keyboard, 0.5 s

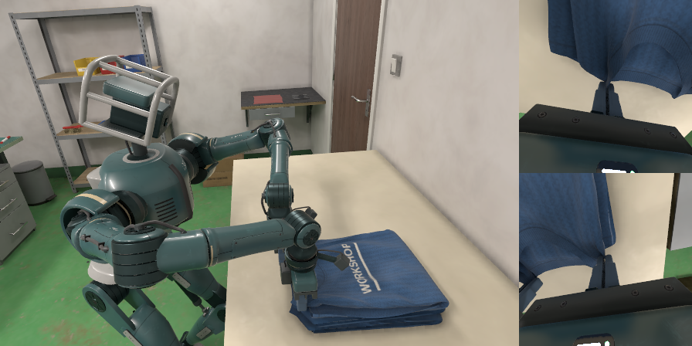R 63 594 520, 0 100 0, 5 0 -100, 2. L 30 607 682, 2 100 2, 4 2 -100, 2. Base. Camera 1467, -2 44 90, 100 6 0

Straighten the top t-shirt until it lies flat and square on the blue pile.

R> d1 s4 x2 L> d1 s9 x2
